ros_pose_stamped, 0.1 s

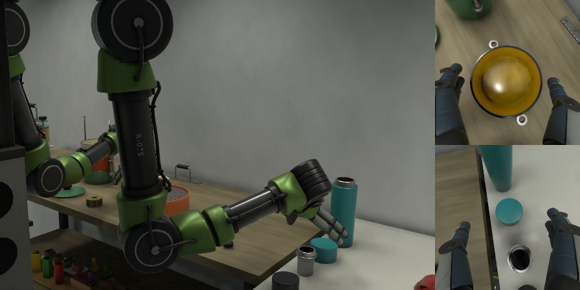R 542 -369 893, 66 -9 -74, -14 -99 0, 126, tips 0 -75 146, 12 74 147, -12 74 147. L 647 360 862, 31 48 -82, 84 -54 0, 126, tips 0 79 143, 12 -81 143, -12 -81 143. Base. Camera -449 -790 1322, 79 58 -21, 59 -81 2
right_pose: {position: {x: 0.5416, y: -0.3690, z: 0.8927}, orientation: {x: 0.931, y: -0.064, z: 0.358, w: 0.024}}
right_gripper: {position: 0.1261}
right_thumb: {thumb_x: 0.0000, thumb_y: -0.0749, thumb_z: 0.1456}
right_index: {index_x: 0.0115, index_y: 0.0736, index_z: 0.1467}
right_middle: {middle_x: -0.0115, middle_y: 0.0736, middle_z: 0.1467}
left_pose: {position: {x: 0.6469, y: 0.3595, z: 0.8625}, orientation: {x: -0.838, y: -0.456, z: -0.263, w: 0.144}}
left_gripper: {position: 0.1261}
left_thumb: {thumb_x: 0.0000, thumb_y: 0.0785, thumb_z: 0.1430}
left_index: {index_x: 0.0115, index_y: -0.0807, index_z: 0.1428}
left_middle: {middle_x: -0.0115, middle_y: -0.0808, middle_z: 0.1427}
base: {forward: 0.0000, left: 0.0000, turn_left: 0.000}

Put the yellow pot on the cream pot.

right_pose: {position: {x: 0.5416, y: -0.3689, z: 0.8928}, orientation: {x: 0.931, y: -0.064, z: 0.358, w: 0.024}}
left_pose: {position: {x: 0.6468, y: 0.3591, z: 0.8460}, orientation: {x: -0.838, y: -0.456, z: -0.264, w: 0.143}}
left_gripper: {position: 0.1260}
left_thumb: {thumb_x: 0.0000, thumb_y: 0.0780, thumb_z: 0.1440}
left_index: {index_x: 0.0115, index_y: -0.0787, index_z: 0.1438}
left_middle: {middle_x: -0.0115, middle_y: -0.0788, middle_z: 0.1437}
